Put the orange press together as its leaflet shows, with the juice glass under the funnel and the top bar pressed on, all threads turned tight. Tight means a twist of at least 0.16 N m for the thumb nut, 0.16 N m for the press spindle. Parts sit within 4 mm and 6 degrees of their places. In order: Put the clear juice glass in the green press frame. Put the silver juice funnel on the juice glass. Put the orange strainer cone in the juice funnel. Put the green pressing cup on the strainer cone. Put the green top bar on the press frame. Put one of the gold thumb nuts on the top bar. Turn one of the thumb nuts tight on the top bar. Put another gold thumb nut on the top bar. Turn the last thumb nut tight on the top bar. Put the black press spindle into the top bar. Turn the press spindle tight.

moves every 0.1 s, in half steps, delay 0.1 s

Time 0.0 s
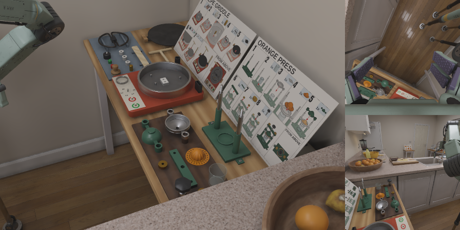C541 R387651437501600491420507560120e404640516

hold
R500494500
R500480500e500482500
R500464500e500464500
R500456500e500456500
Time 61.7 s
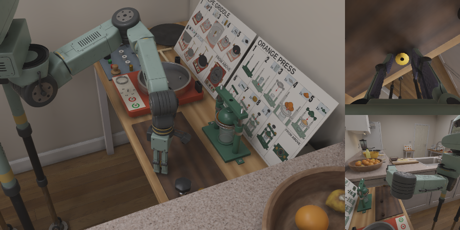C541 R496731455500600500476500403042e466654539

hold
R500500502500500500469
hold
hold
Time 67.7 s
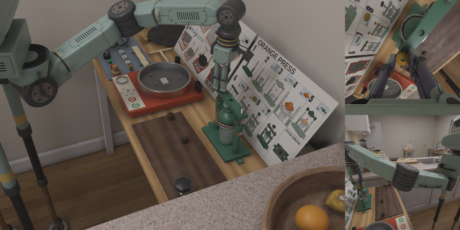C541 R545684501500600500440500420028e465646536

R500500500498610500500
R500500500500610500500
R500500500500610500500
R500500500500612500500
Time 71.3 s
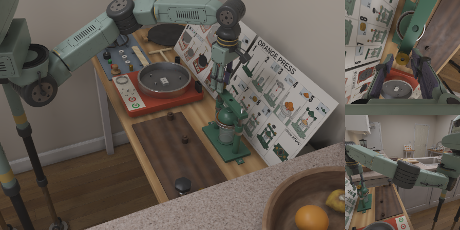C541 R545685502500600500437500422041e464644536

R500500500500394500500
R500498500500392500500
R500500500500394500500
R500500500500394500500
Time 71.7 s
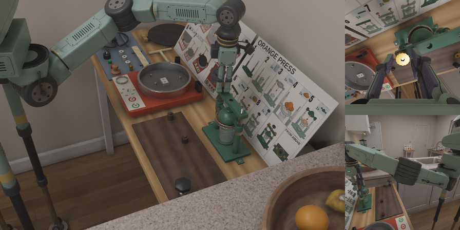C541 R545685502500600500511500401041e463641535

R500500500502394500500
R500500500500394500500e500502502
R500500500500392500500
R500500502500394500500e498498500
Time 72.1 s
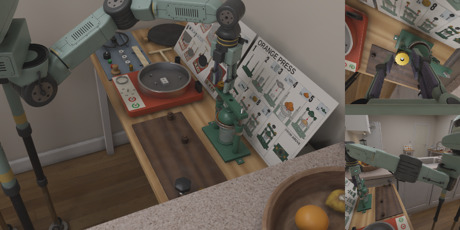C541 R545685501500600500579500438041e462638535

R498498500500396500500e502506502
R498500500500396500500
R500502500500394500500
R500500500500394500500
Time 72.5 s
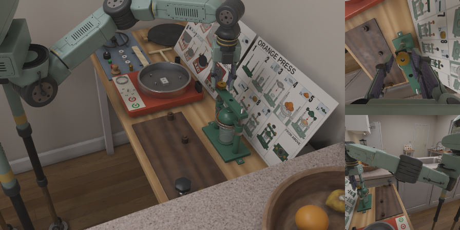C541 R545685502500600500599500512041e462639535

R500498498500406502500
R500500500500424502470
R500500500500486500500
R500500500500548500500
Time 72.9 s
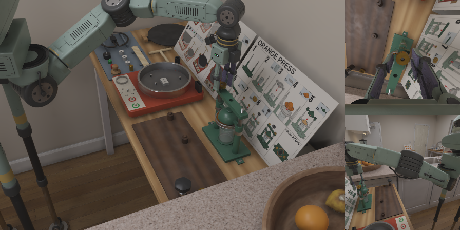C541 R545685502500600500575500566039e461635533

R500500500500586500500
R502502500500600500500
R500502500500608500500
R500502500498608500500
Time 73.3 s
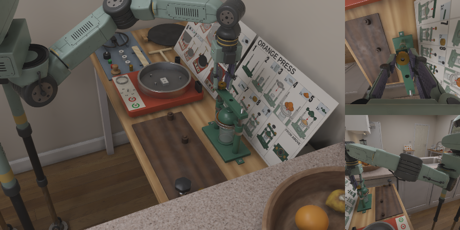C541 R545685501500600500600500508028e462638534

R500502500498606500500
R500502500498606500500
R500502500500608500500
R500502500500606500500
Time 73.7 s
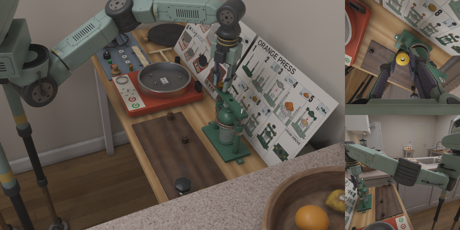C541 R545685502500600500575500434028e463641536

R500502500498606500500
R500502500498608500500
R500502500498608500500
R500500500498606500500
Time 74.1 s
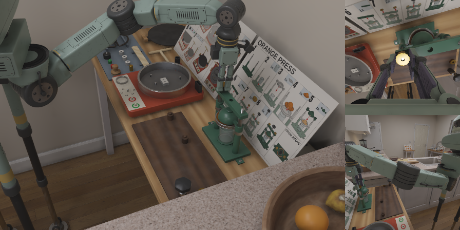C541 R545685502500600500504500400028e464644536

R500500500498606500500
R500500500498606500500
R500500500498608500500
R498500500500608500500
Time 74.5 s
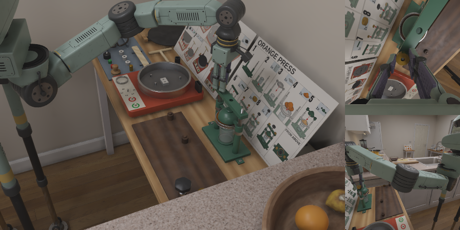C541 R545685501500600500432500427028e465647537

R498500500500608500500
R500502500500608502500
R500502500500606502500
R500502500500606500500
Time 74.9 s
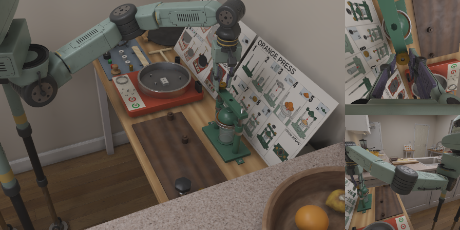C541 R545685501500600500400500498028e466649537

R500502502500608500500e498492500
R500502502500608502500
R500502502500606500500
R500502502500608500500
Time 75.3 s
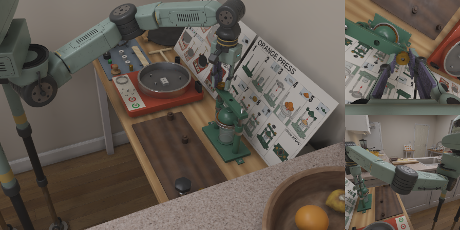C541 R545685501500600500429500571028e466649537

R500502502500606500500
R500502502500606500500
R500502502500596500500
R500502502500578500500
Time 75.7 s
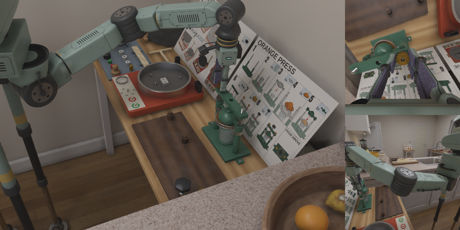C541 R545685501500600500500500600028e467651537

R500502502500546500500
hold
R500500502500502500500
hold
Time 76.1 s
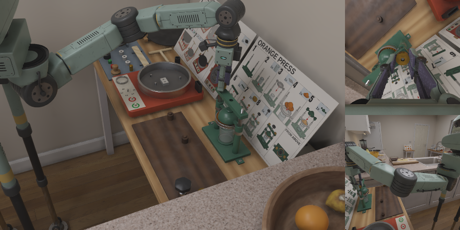C541 R545685501500600500529500596028e467652537

R500500502500494500513
R500500502500466500500
R500500500500434500500
R500500498500410500500
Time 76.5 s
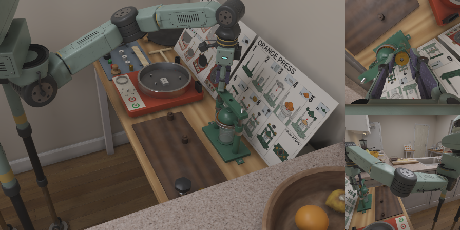C541 R545685502500600500513500599037e467652537

R500500498500398500500
R502500500500394500500
R502500500500394500500
R500500500500394500500
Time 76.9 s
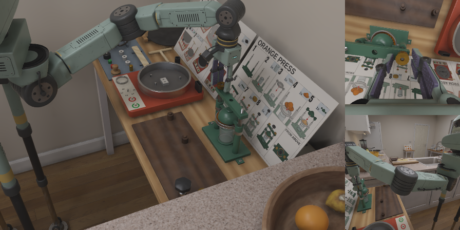C541 R545685502500600500441500581041e466650537

R498500500500392500500
R500500500500390500500
R500500500500392500500
R500500500500394500500
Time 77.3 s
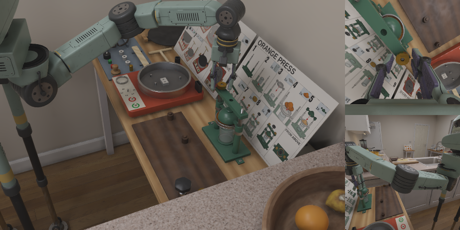C541 R545685501500600500401500513041e465648537

R500500502500394500500
R500500500500392500500
R500500500500394500500
R500500500500394500500
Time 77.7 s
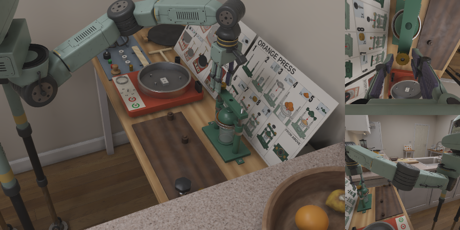C541 R545685501500600500421500439041e464645537

R500500502500392500500
R500500500500394500500
R500500500500394500500
R500498500500394500500
